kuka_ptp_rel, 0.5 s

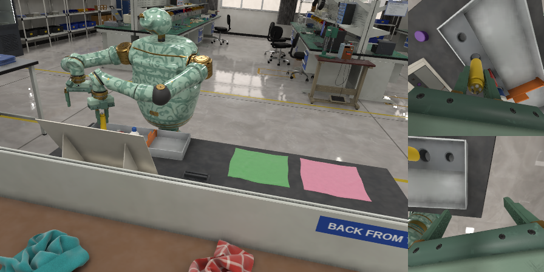R joints 73 57 -59 123 131 -132 75, 415 -260 968, 0 0 -100, 57 -82 0, 110. L joints 84 -4 -78 79 116 -124 6, 454 -84 935, 0 0 -100, -89 45 0, 27. Torso joints 299. Base. Camera 1395 884 1531, -81 -37 -45, -45 89 7

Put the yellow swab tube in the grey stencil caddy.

R: PTP_REL {A1 0.00, A2 -0.02, A3 0.00, A4 -0.05, A5 -0.01, A6 -0.01, A7 -0.03}
L: PTP_REL {A1 -1.91, A2 0.05, A3 -0.22, A4 -0.53, A5 -2.59, A6 1.15, A7 -1.48}
L: GRIP(0.0)
